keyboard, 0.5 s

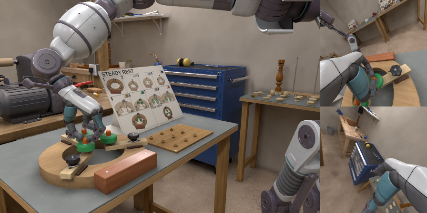R 532 -200 1515, 0 100 0, -5 0 100, 119, tips 21 -14 152, 30 130 154, 6 130 155. L -224 282 711, 0 100 0, -99 0 12, 2, tips 25 -42 133, 28 -72 135, 9 -56 79. Base. Camera 373, 0 24 97, 100 0 0

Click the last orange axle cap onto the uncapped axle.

L> z9 thumb -1 13 3 index -2 -14 3 middle 0 1 4
